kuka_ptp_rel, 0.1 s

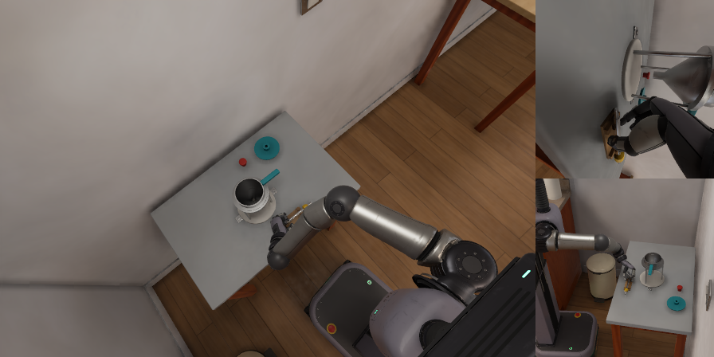R joints 85 -4 46 79 58 90 -88, 479 -32 21, -9 -66 -74, 99 -15 0, 12, tips 13 22 105, 13 56 106, 6 37 63, -9 34 56. Torso joints 832. Base. Camera 282 100 1113, 31 -17 -93, -72 -69 -11

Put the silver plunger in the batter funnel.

GRIP(10.8)
SET_thumb({thumb_x -0.1, thumb_y 3.0, thumb_z 0.0})
SET_index({index_x 0.1, index_y -2.6, index_z 0.0})
